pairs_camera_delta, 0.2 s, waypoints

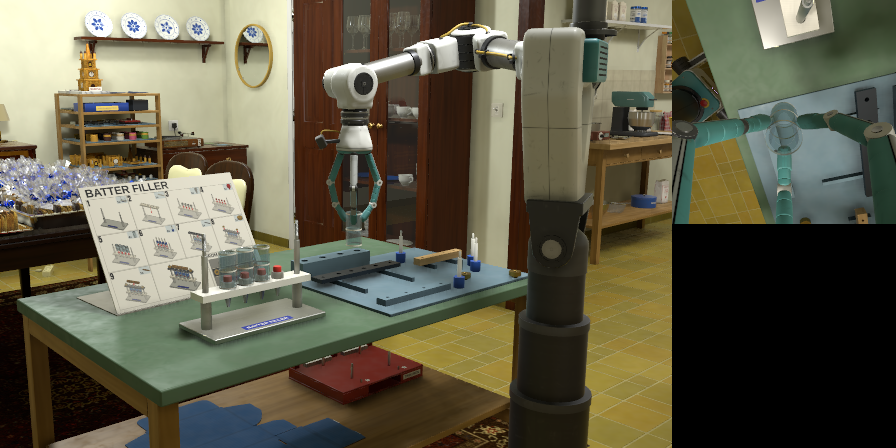R 39 -14 1664, 0 98 20, 4 -20 98, 30, tips 0 -22 199, 18 11 199, -18 11 199. Base. Camera 507, 0 -98 -19

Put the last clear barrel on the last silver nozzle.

position x=-59 y=+4 z=-48 rotation rx=-0.3 ry=+0.8 rz=+0.6 grip=-15 thumb thumb_x=+0 thumb_y=+10 thumb_z=-2 index index_x=-13 index_y=-7 index_z=-4 middle middle_x=+14 middle_y=-8 middle_z=-4 | base forward=+0 left=+0 turn_left=+0.0
